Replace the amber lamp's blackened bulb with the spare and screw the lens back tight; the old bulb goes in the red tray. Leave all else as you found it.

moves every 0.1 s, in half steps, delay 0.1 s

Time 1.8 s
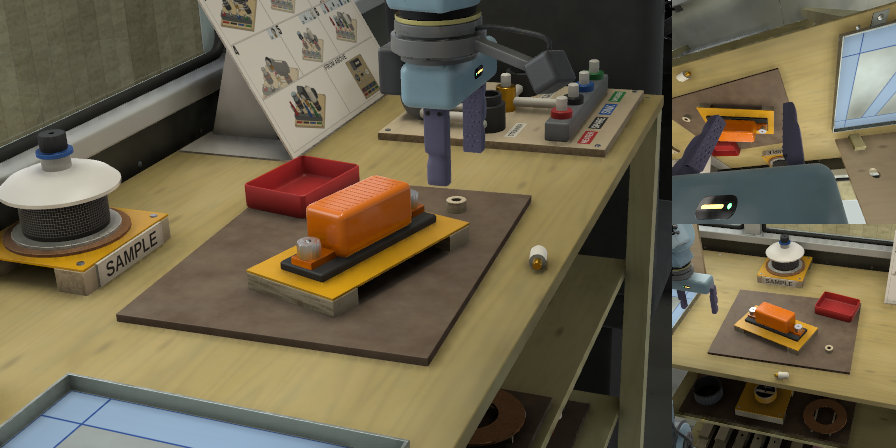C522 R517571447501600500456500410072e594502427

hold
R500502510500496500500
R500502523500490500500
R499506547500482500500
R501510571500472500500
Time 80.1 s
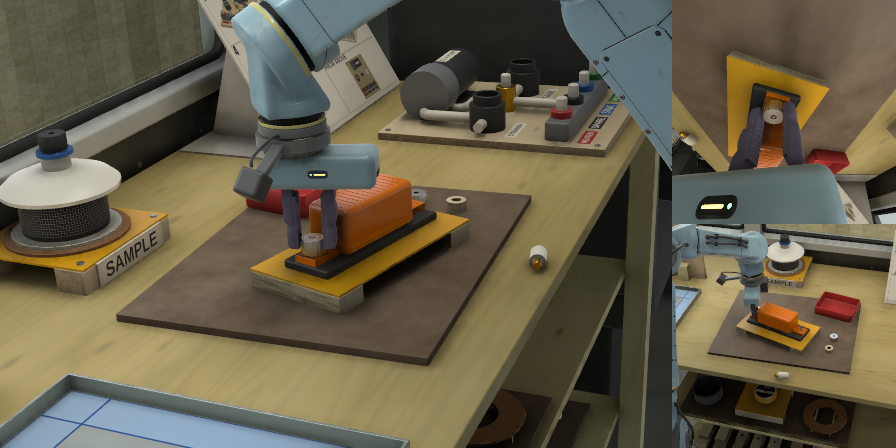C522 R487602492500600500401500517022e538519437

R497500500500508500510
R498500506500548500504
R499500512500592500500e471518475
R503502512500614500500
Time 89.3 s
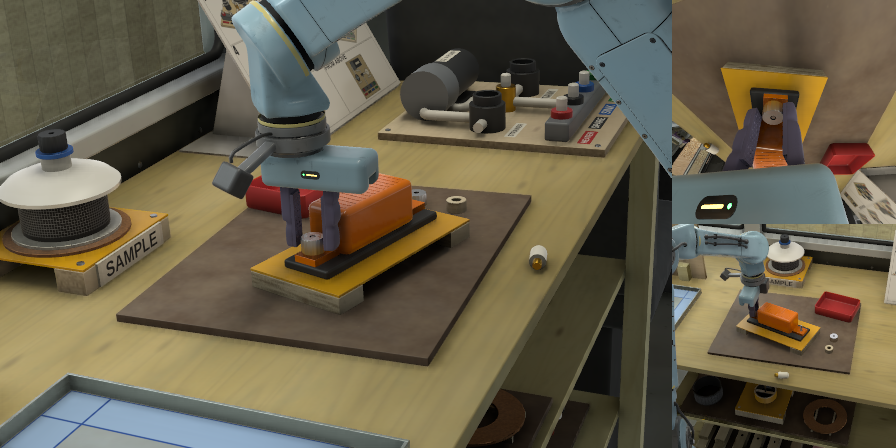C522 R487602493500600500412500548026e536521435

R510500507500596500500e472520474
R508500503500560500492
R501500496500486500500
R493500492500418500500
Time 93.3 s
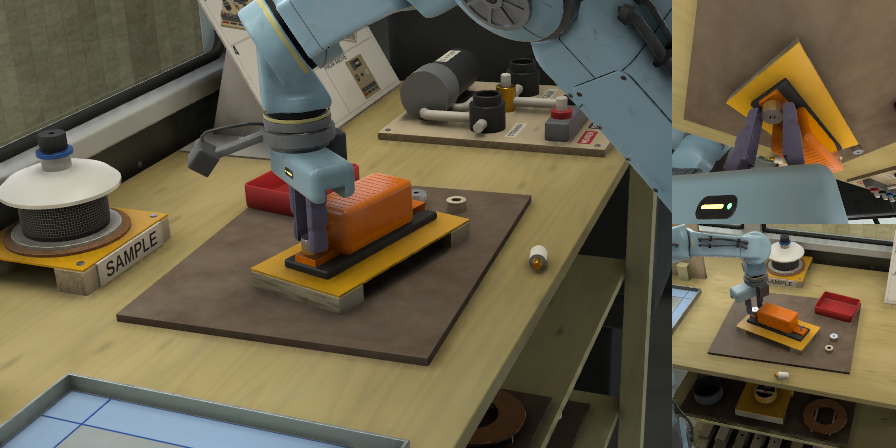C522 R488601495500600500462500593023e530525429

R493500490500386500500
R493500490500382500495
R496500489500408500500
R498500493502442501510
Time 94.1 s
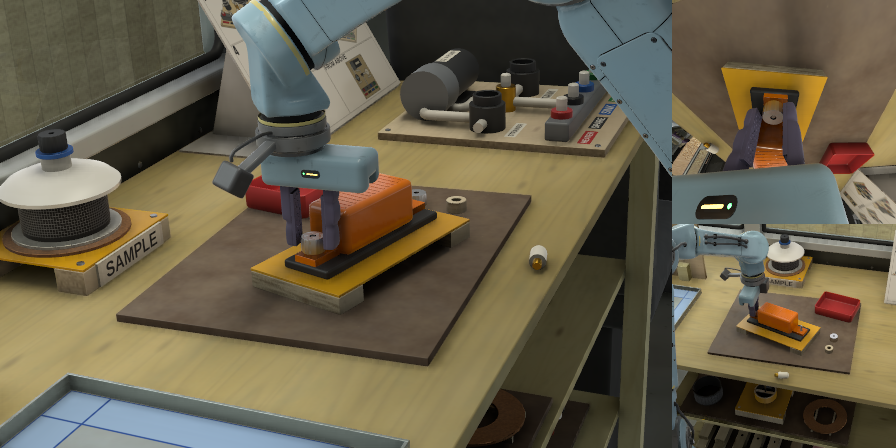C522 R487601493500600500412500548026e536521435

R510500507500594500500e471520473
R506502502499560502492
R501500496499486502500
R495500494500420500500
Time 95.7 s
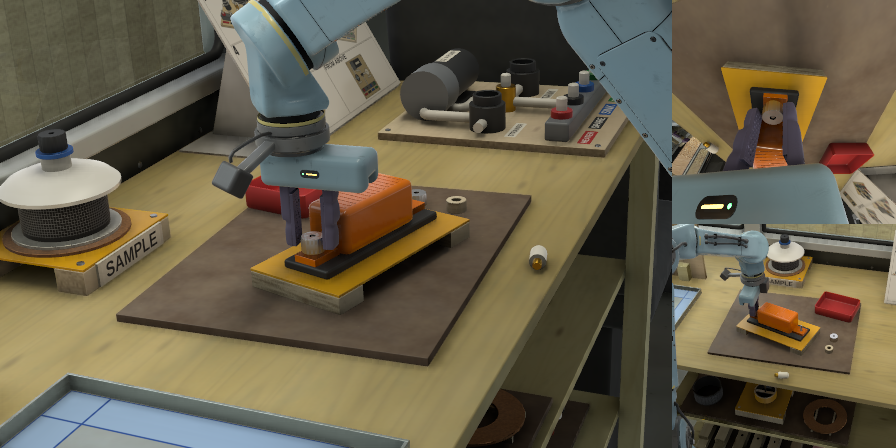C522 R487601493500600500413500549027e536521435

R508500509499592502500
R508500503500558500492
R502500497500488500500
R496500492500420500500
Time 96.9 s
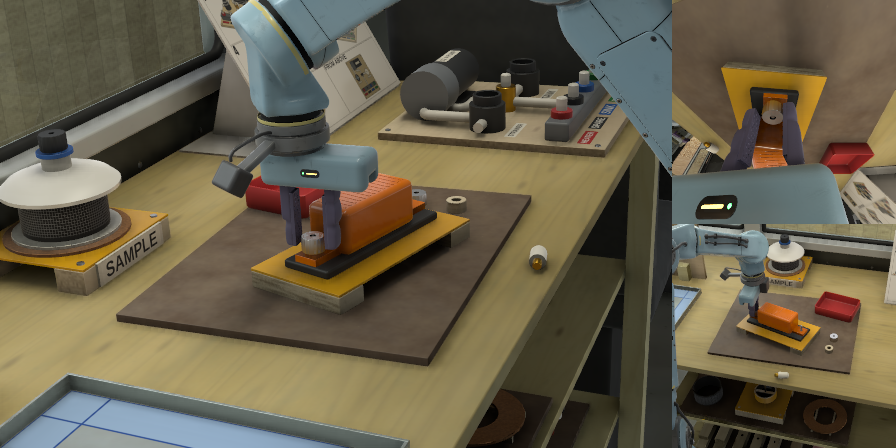C522 R487601493500600500413500548027e536521435

R510500507499594502500
R506500502499558502492
R502500497500486500500
R493502492501418498500
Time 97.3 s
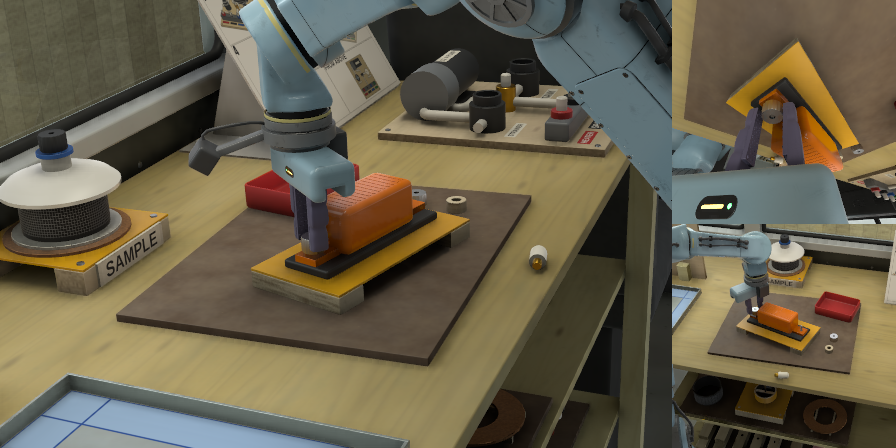C522 R488601495500600500463500593023e531524430

R493500490500386500500
R494500488500384500495
R496500489500406500500
R498500493500442500510
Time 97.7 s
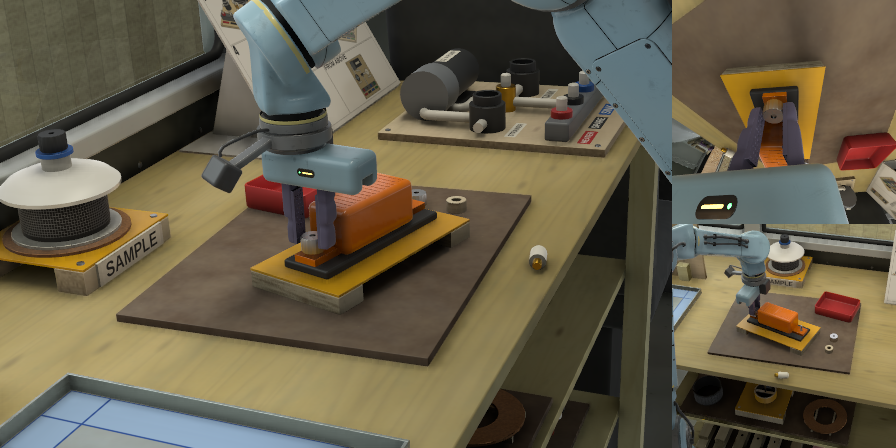C522 R487601493500600500411500545022e536520435

R497500500500514500504
R498500509500580500500
R503502512500610500500e466520472
R508500513500614500500e466522469
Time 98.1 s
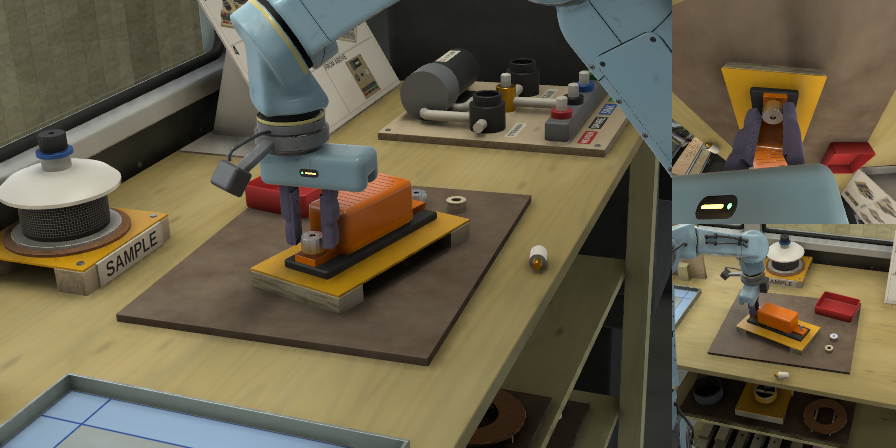C522 R487601493500600500413500549026e536521435

R507500508500596500500e475518473
R508500503500560500492e488510483
R502500497500486500500e507494500
R495500494500418500500
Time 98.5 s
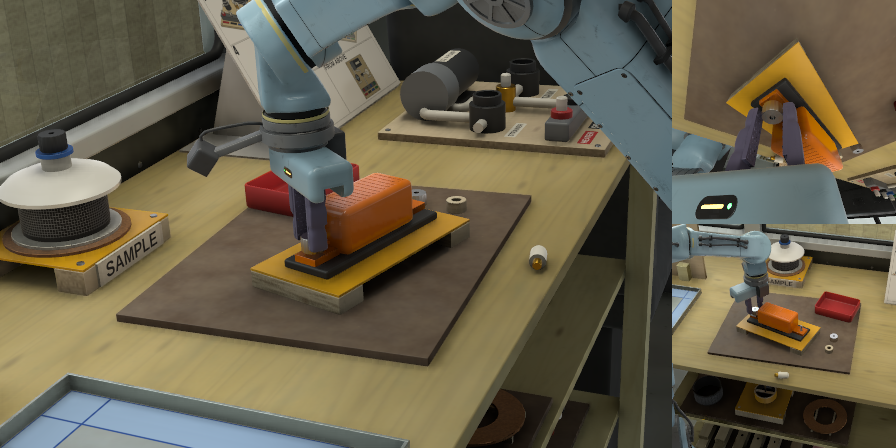C522 R488601495500600500463500593023e530524430

R493500490500386500500
R494500488500386500495
R496500489500404500500
R498500493500440500510
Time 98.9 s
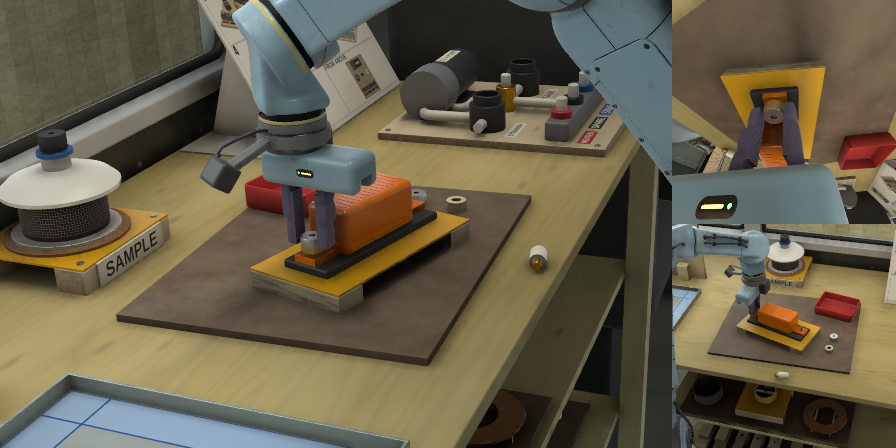C522 R487601493500600500411500546022e536520435

R499500502500512500504
R498500509500582500500
R503500512499614502500e468522473
R508500513499614502500
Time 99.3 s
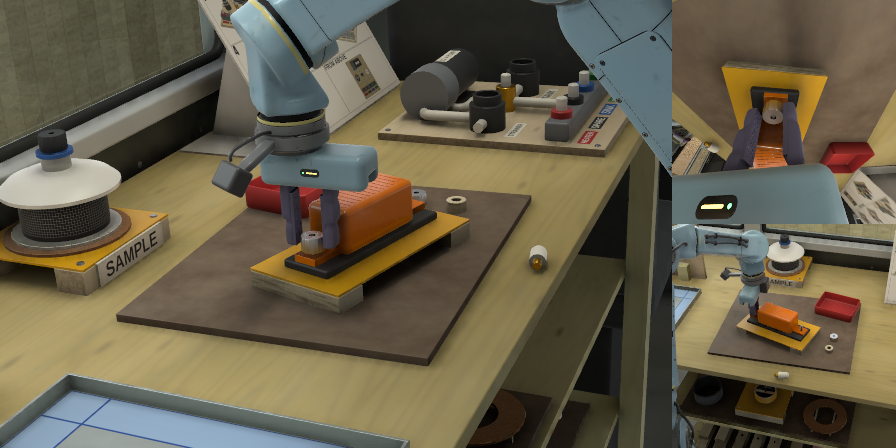C522 R487601493500600500413500549026e536521435

R508500509500592500500
R506500502500558500492
R501500496500486500500
R496500492500420500500
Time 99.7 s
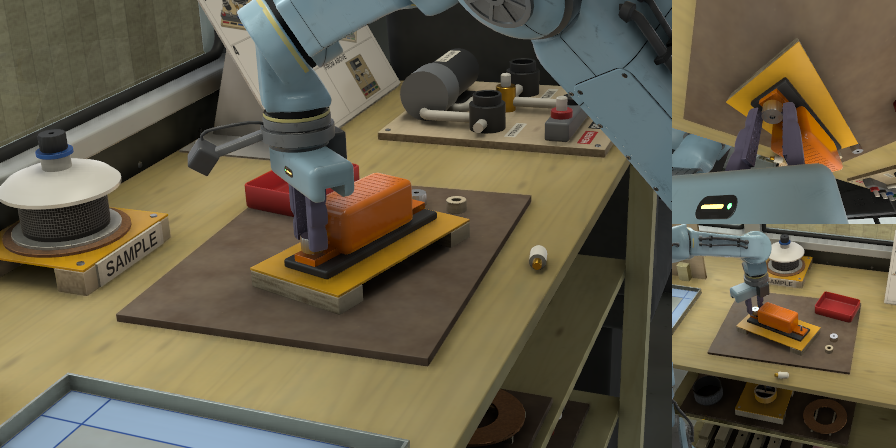C522 R488601495500600500462500593023e531524430

R493500490500388500500
R494500488500384500494
R496500489500404500500
R497500490502432501510
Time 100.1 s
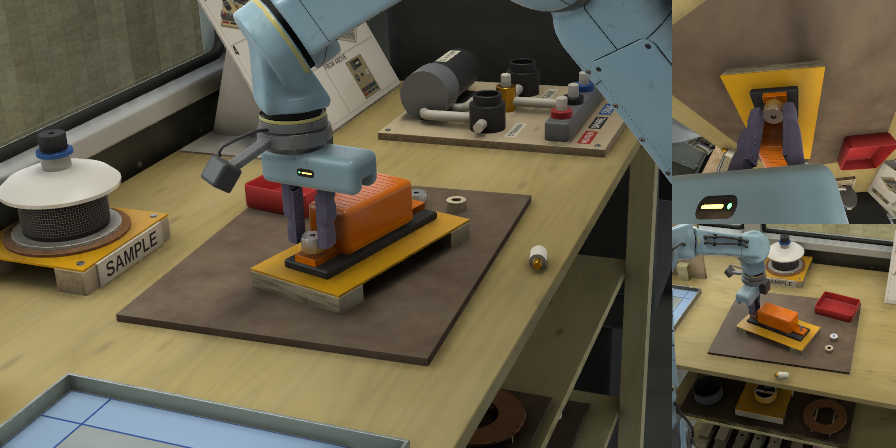C522 R487601493500600500411500546023e536520435

R499500494502464501504
hold
hold
R499500502500508500500
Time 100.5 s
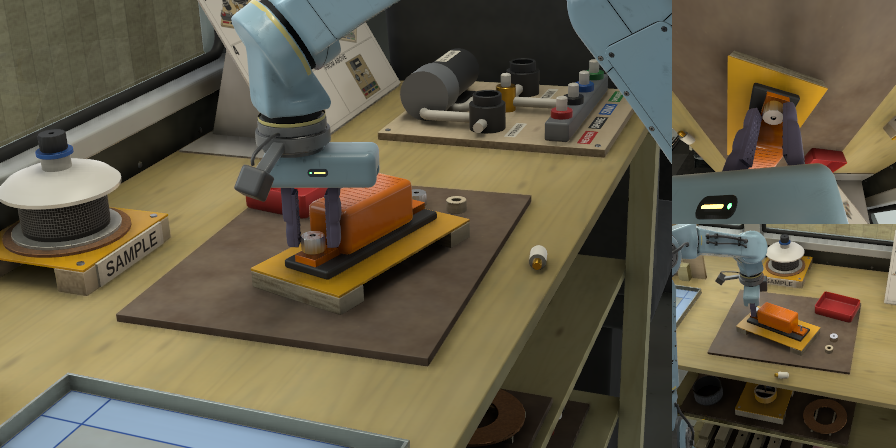C522 R487601492500600500401500516027e539519437

R500500507500548500500
R500500513498592499500
R503500512498616499500e463522472
R506500512500614500500e466522469
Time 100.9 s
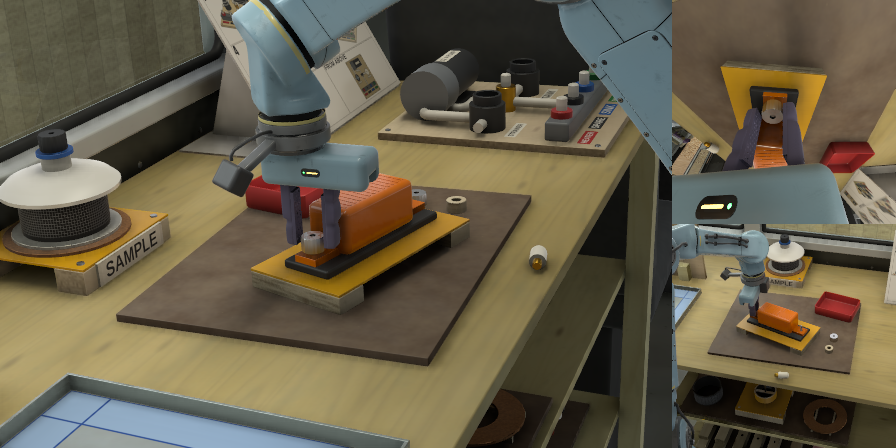C522 R487601493500600500413500549027e536521435

R508500506502592501500e475516473
R508500503499558502492e488510483
R501500496500486500500
R495500494500418500500
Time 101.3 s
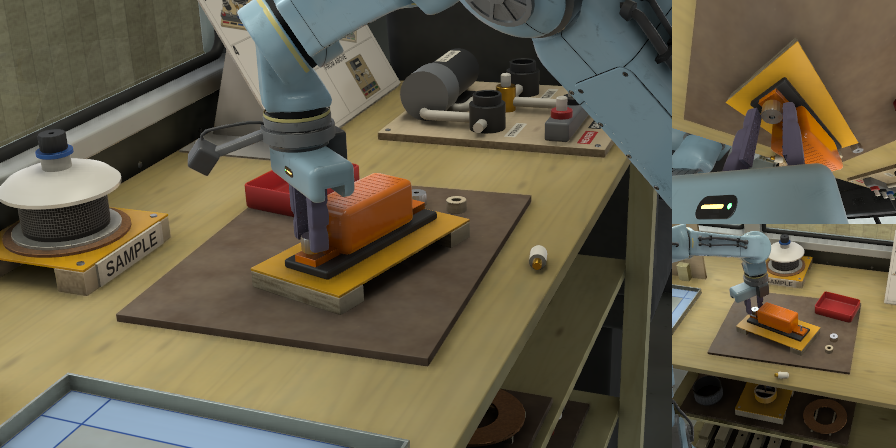C522 R488601495500600500462500593025e531524430

R493500490500386500500
R494500488500384500500
R496500489500406500494
R498500493500434500500
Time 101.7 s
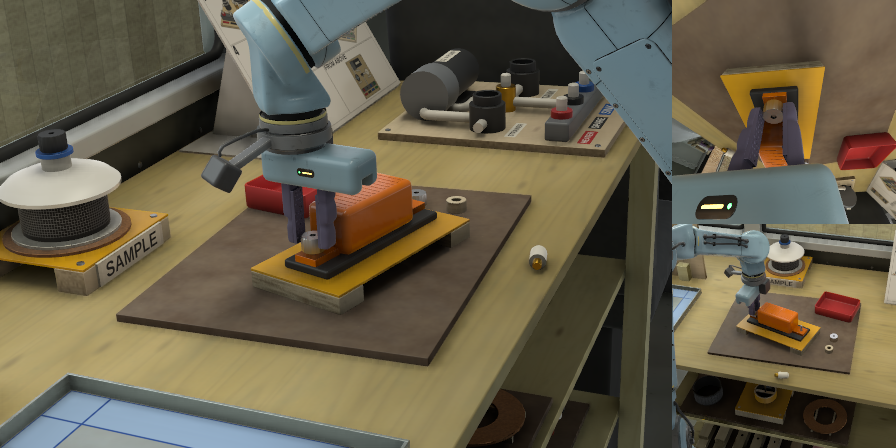C522 R487601493500600500411500546023e536520435

R498500496500464500500
hold
R498500499
hold
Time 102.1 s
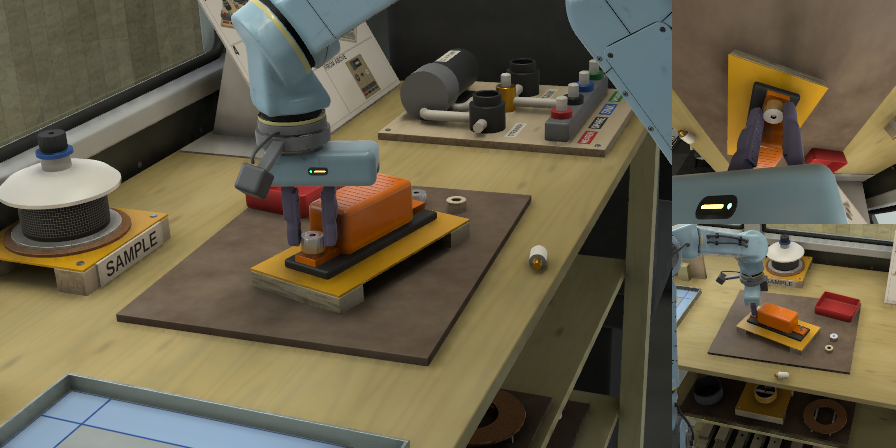C522 R487601492500600500401500515023e539519437

hold
R498500499500500500510
R498500499500500500504
hold
hold
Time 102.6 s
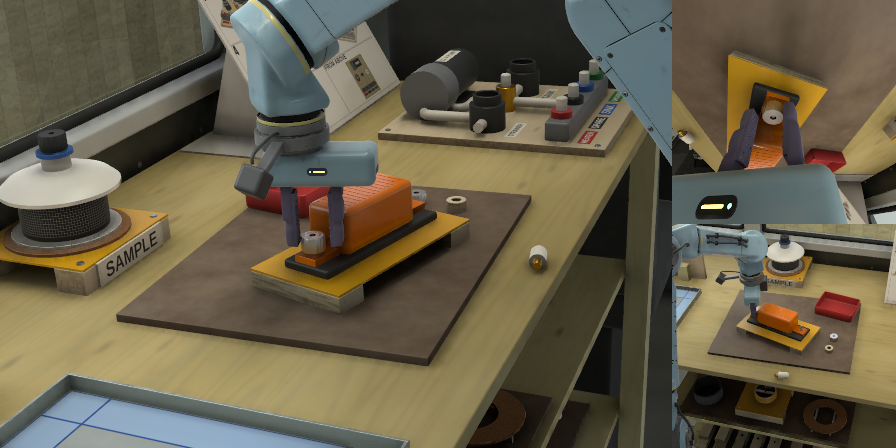C522 R487601492500600500401500515030e539519437

R499500504500528500500
R500500510500576500500
R502502511500608500500
R506502512500618500500e466522469
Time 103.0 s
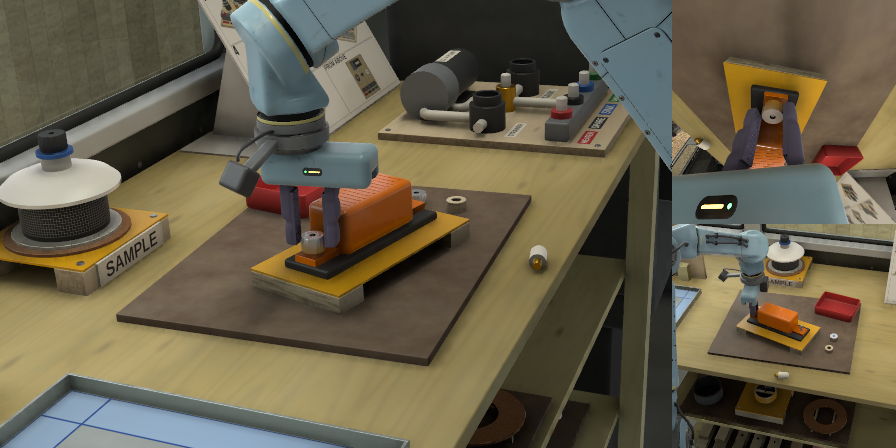C522 R487601493500600500408500540027e537520436

R507500510500606500500
R509500504500582500500
R506500499500526500492
R498500493500452500500
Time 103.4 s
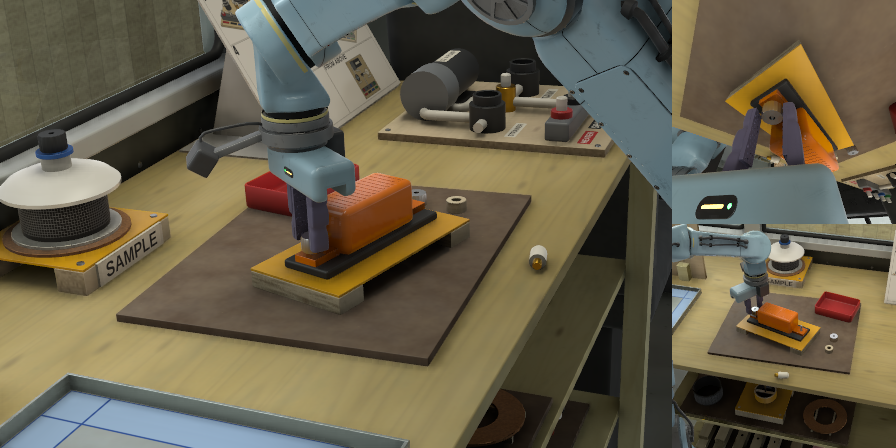C522 R488601495500600500461500592027e531524430

R492500491500400500500
R491500488500382500500
R494500488500394500500
R496500489500416500494
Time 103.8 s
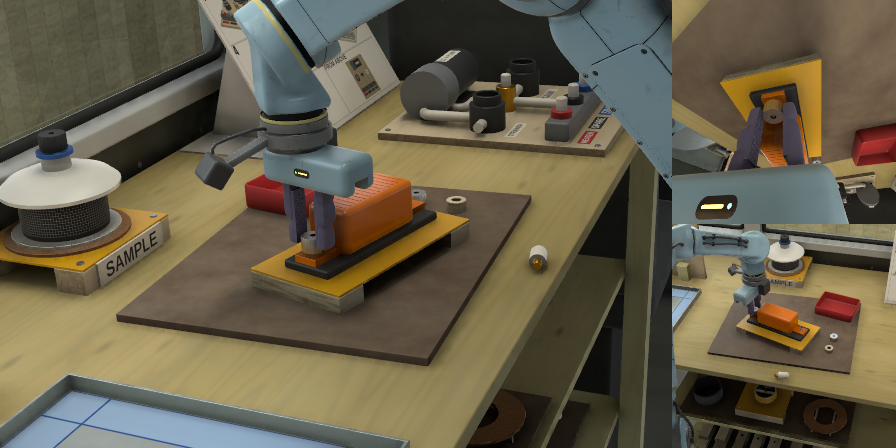C522 R487601494500600500418500557023e535521434

R498500493500448500510
R498500496500476500504
hold
hold
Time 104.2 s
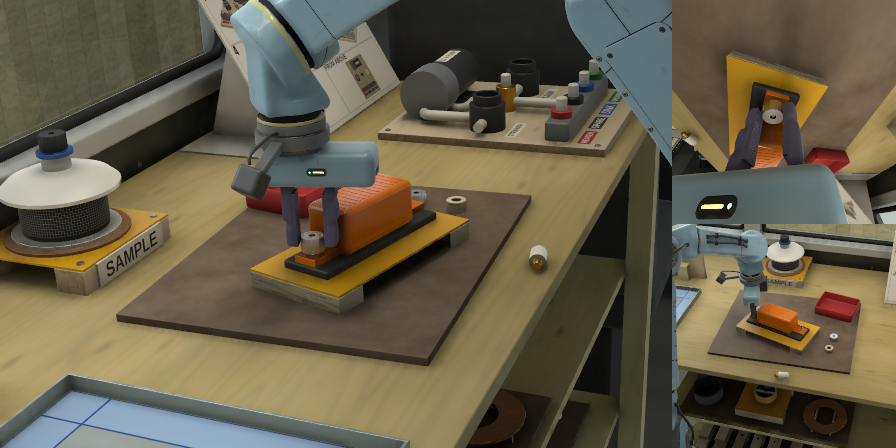C522 R487601492500600500402500518027e539519437

R500500503500528500500
R500500510500574500500
R502500514500606500500e469520474
R505500514499616502500e466522469
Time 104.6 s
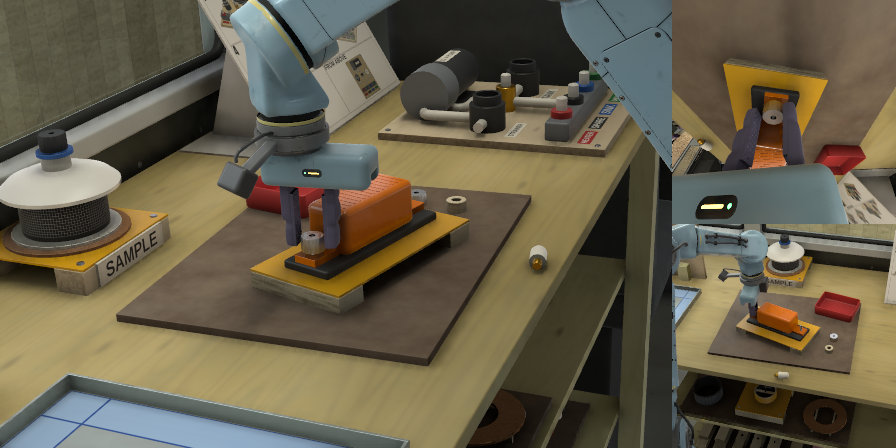C522 R487601493500600500409500541027e537520436

R508500509500604500500e471518473
R509500504500584500500e480514477
R506500499500526500492
R496500495500450500500
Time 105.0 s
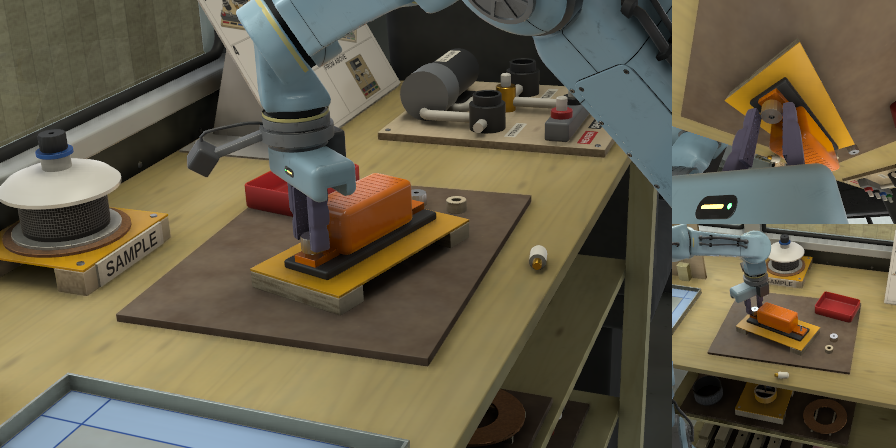C522 R488601495500600500462500592027e531524430

R493500492500398500500
R493500490500382500500
R496500489500394500500
R497500490500420500494
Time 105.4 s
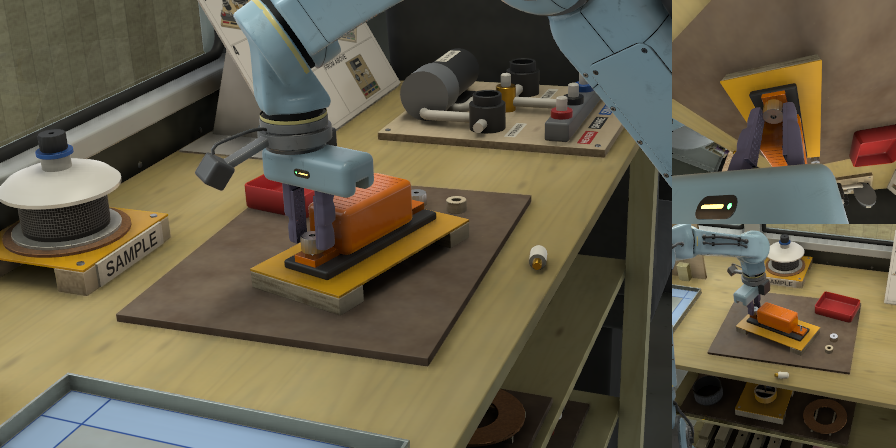C522 R487601493500600500417500555023e536521434

R498500493500448500510
R500500497500478500504
hold
hold
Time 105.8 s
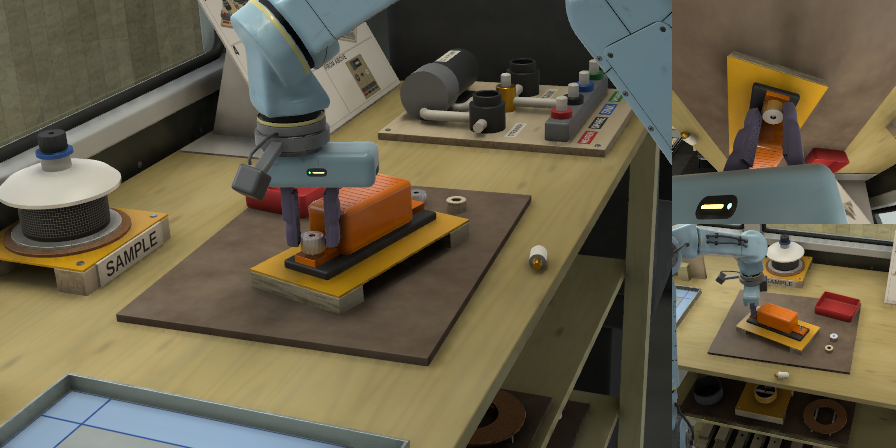C522 R487601492500600500402500517029e539519437

R499500504500526500500
R498500509500574500500
R500500513500608500500
R505500514500618500500e466522469
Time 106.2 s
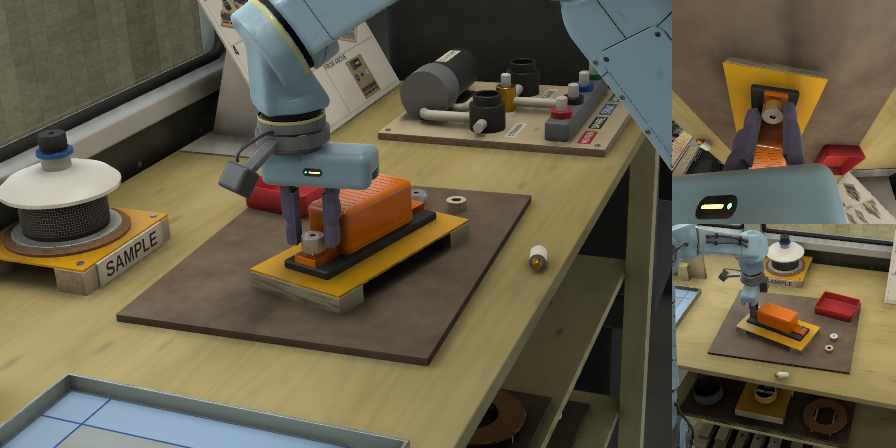C522 R487601493500600500409500541026e537520436

R509500512500604500500
R508500503500580500500
R506500499500524500492
R498500493500450500500
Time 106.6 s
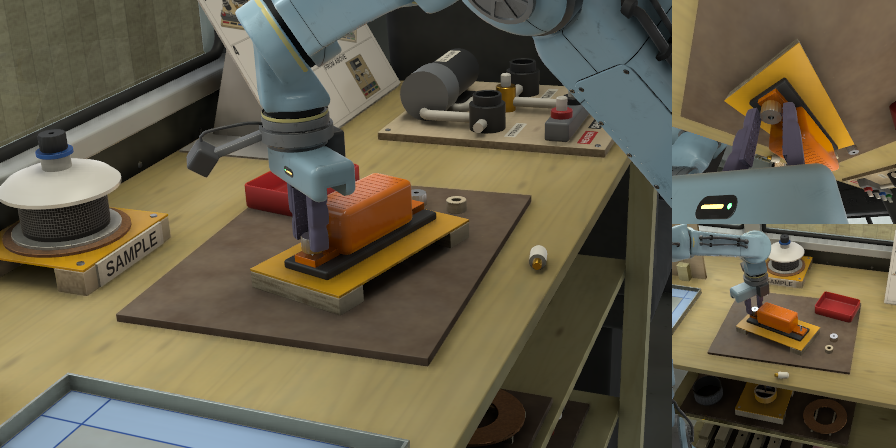C522 R488601495501600500462500592026e531524430

R493500492500400500500
R493500490500380500500
R494500488500392500500
R497498490500418500495
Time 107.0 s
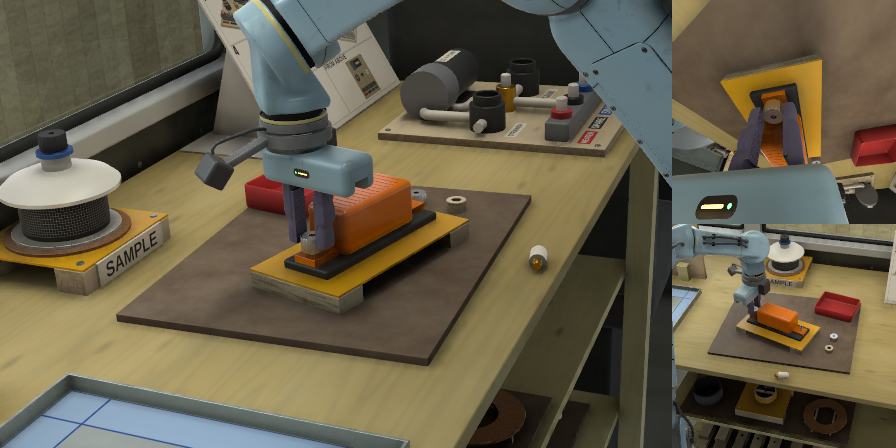C522 R487601493500600500417500556022e536521435

R498498493500450500510
R500500497500478500504
hold
hold
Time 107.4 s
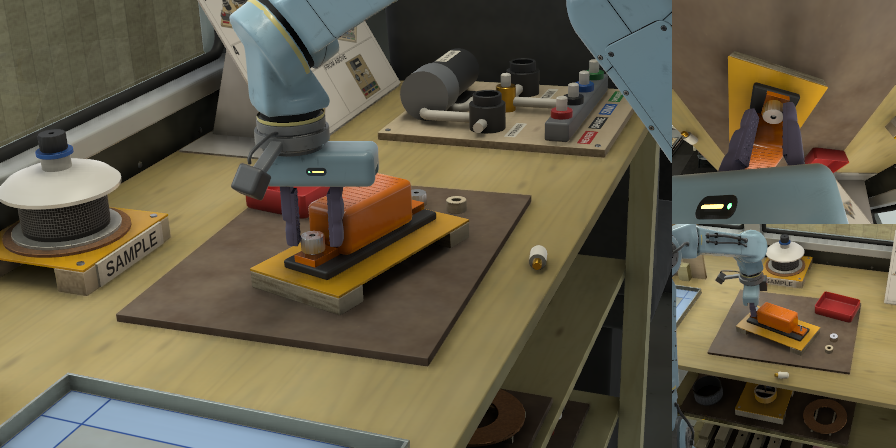C522 R487601492500600500401500517032e539519437

hold
hold
R499500504500528500500
R498500509500574500500
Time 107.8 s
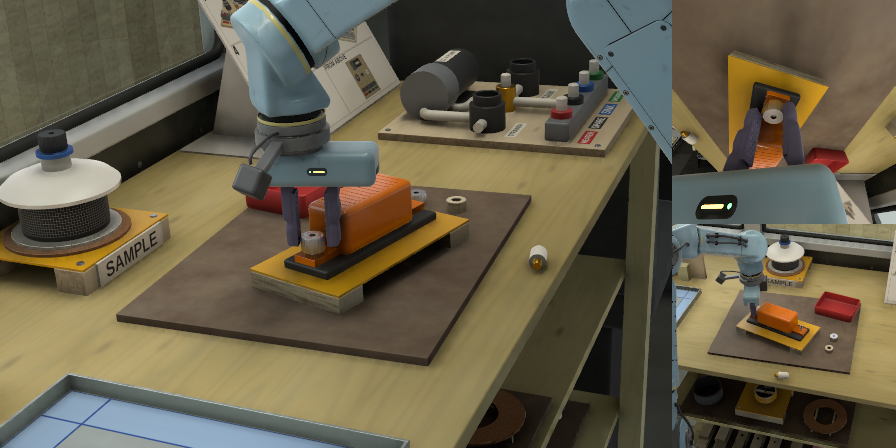C522 R487601492500600500402500519026e539519437

R500500513500606500500e468520473
R506500512499616502500
R508500509499606502500
R509500504500580500500
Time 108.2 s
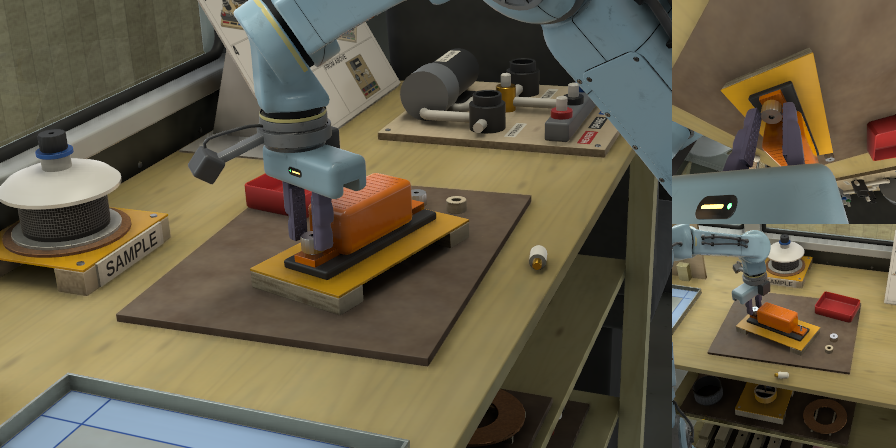C522 R488601495500600500443500582026e533522433

R503502500500524500492
R496502495500448500500
R495500494500398500500
R494498491501380498500
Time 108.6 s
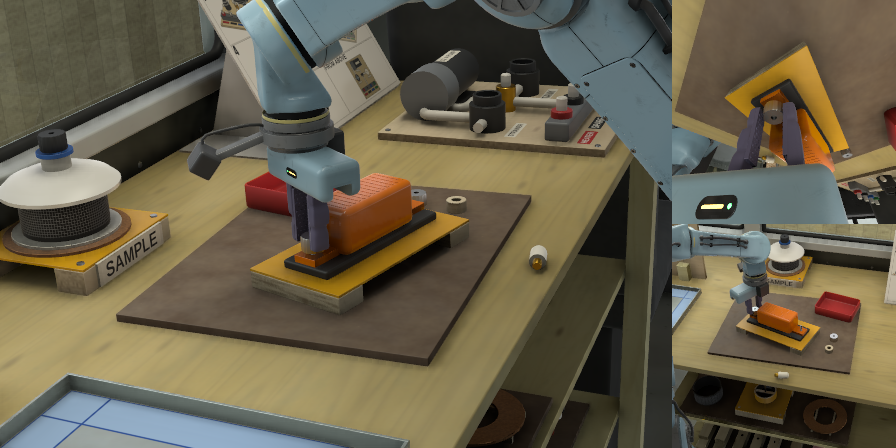C522 R488601494500600500440500580022e532523431

R496498489503394500500
R499500492502422501495
R499500494500450500500
hold
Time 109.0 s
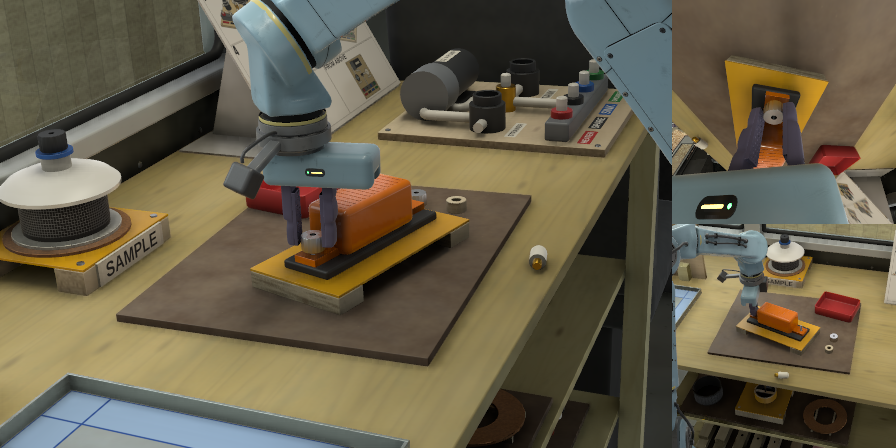C522 R487601492499600500403499523022e538519436

R498500499500496500500
hold
R500500500
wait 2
R500500500500500500510
R500500500500500500504
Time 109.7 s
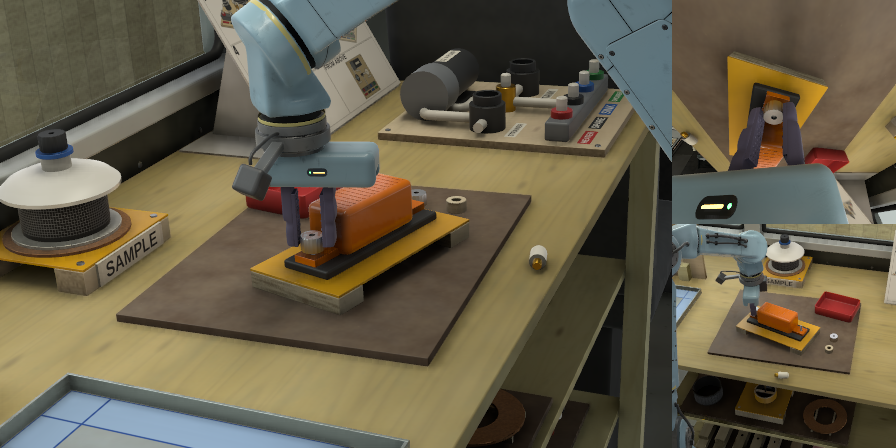C522 R487601492500600500402500518022e539519437

hold
hold
R499500504500526500500
R499500512498574499500
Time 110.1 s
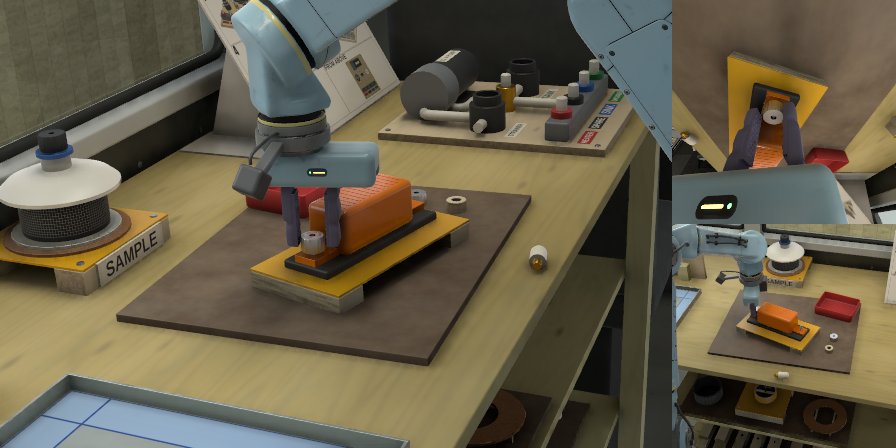C522 R487601492500600500402500520026e539519437

R502502514498608499500e467522475
R506502512500618500500e466524469
R508500509500604500500e472518471
R509500504499582502500
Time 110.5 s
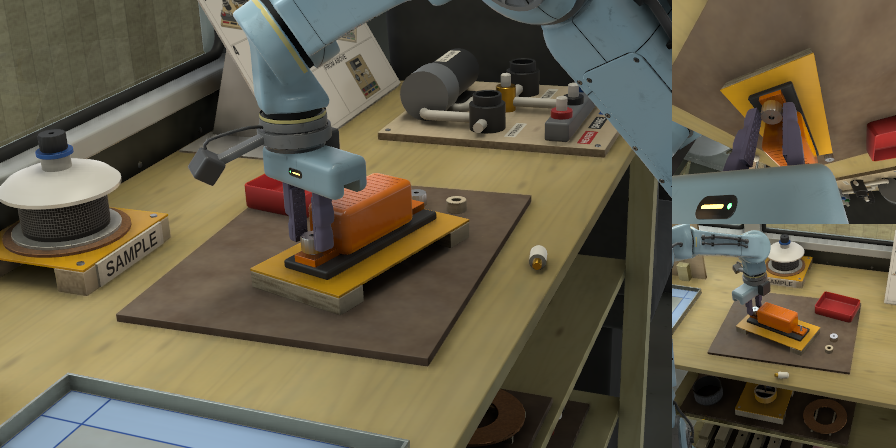C522 R488601495500600500443500582026e533522433

R504500498500524500492
R498500493500450500500
R493500492500398500500
R493500490500382500500
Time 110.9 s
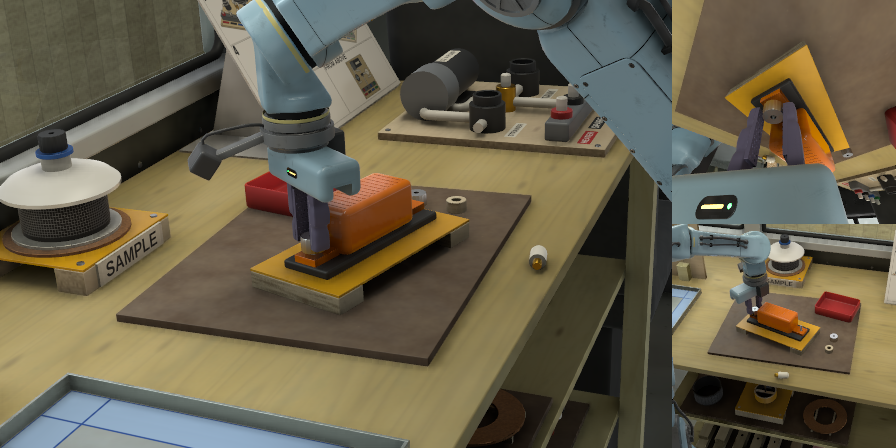C522 R488601494500600500441500581023e532523431

R493500490500394500500
R496500492502418501495
R499498494502450501500
R500494497500476500500
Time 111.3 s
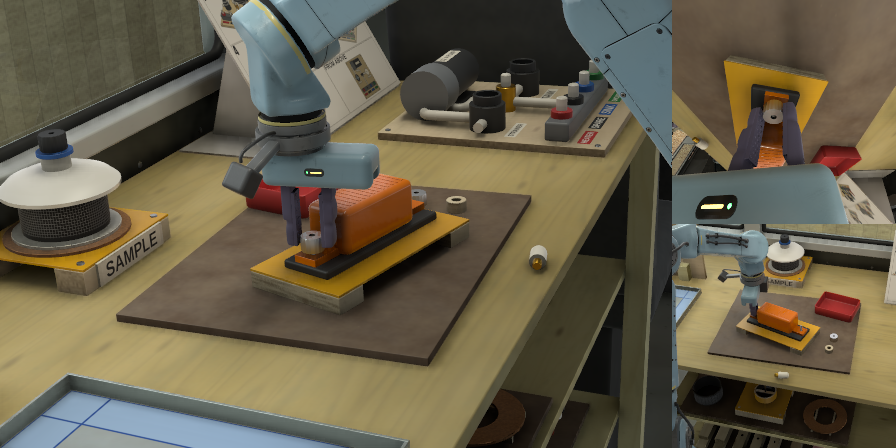C522 R487601492500600500403500524022e538519437

R498494499
hold
hold
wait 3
R500486500
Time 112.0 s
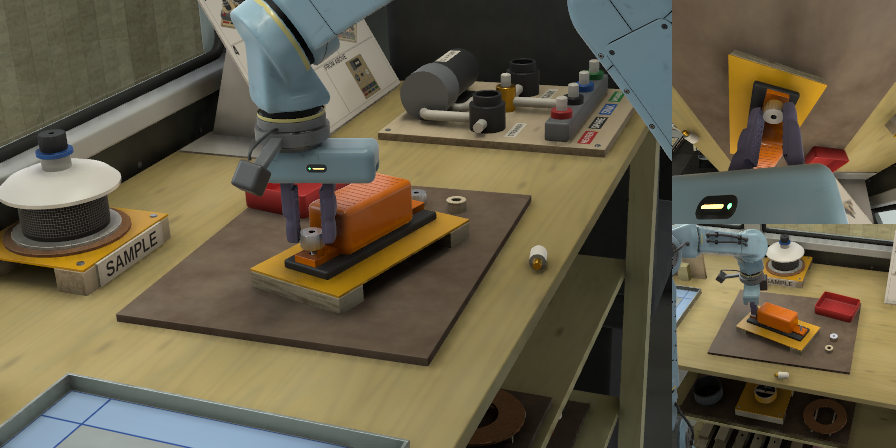C522 R487600492500600500402500518022e539518437

R500474497500502500500
R494478488500512500500
R487492475500524500500
R479516459500540500500
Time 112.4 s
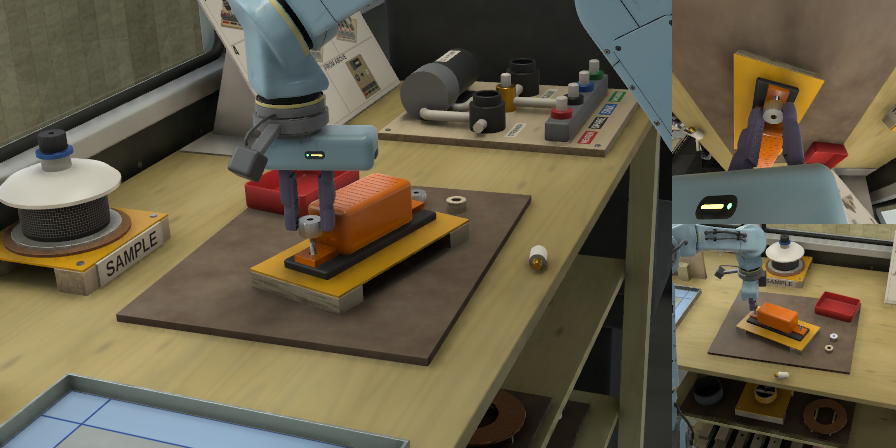C522 R486596491500600500402500522022e540518436

R474536448500550500500
R474548448500552500500
R480548457500548500500e467524460
R488546473500532500500e472522471
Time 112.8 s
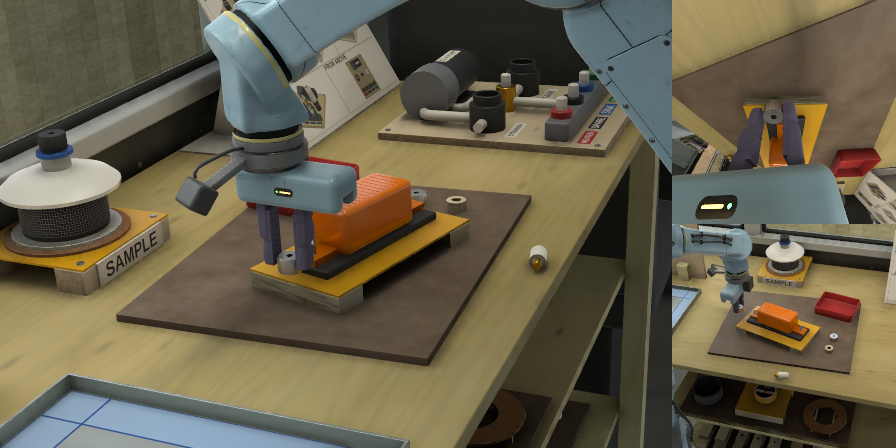C522 R481603481500600500415500553022e536520429

R494540488500512500500
R498526499
R500516500
R500506500500500500500
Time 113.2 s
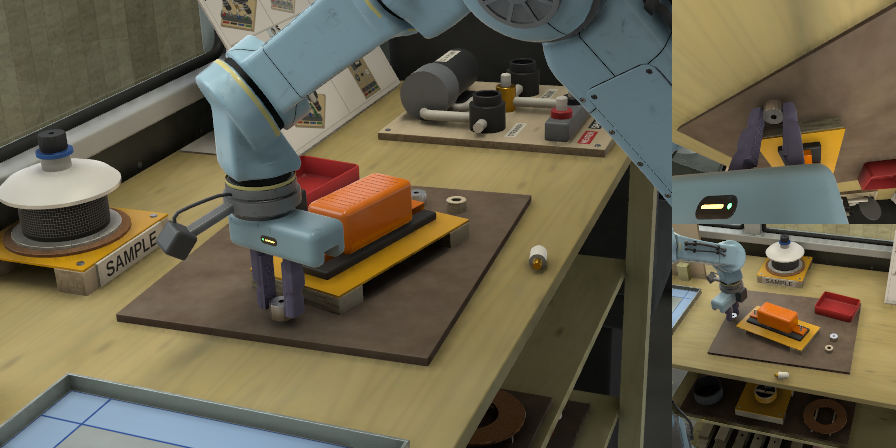C522 R480611478500600500424500565022e531524425

hold
hold
R500500500500500500510
R500500500500500500508
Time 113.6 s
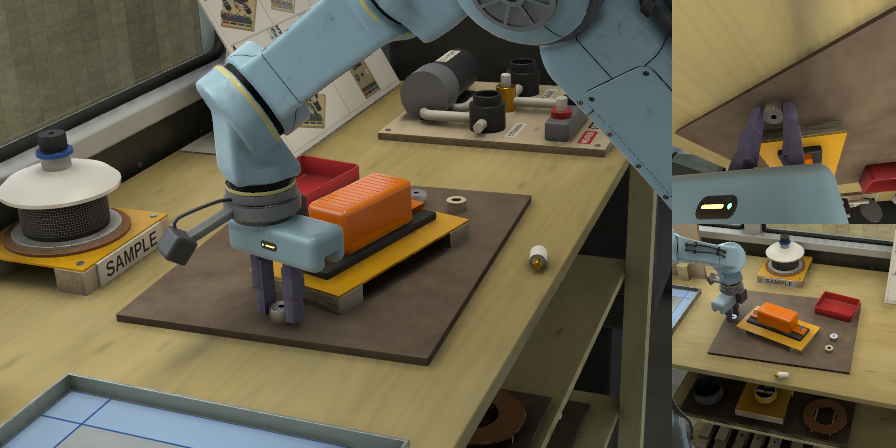C522 R480612478500600500424500565022e531524425

hold
hold
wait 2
R499492502
R496480505
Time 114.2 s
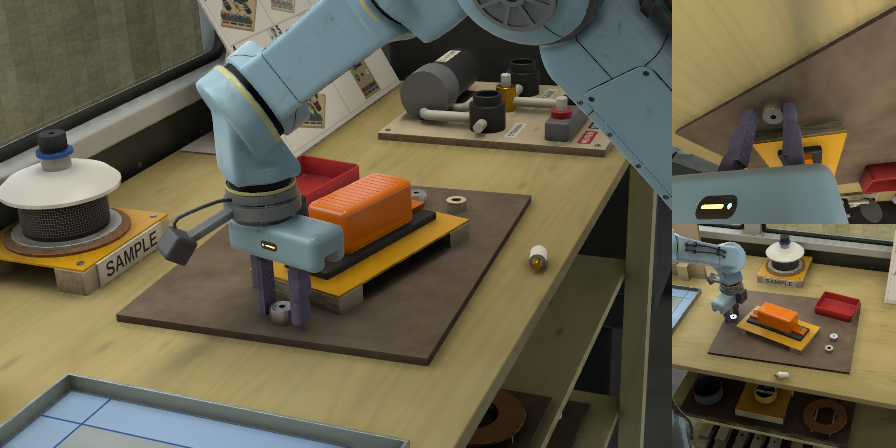C522 R480612478500600500424500565030e531524425

R503466512
R511454521
R521440539
R527434553500502500532
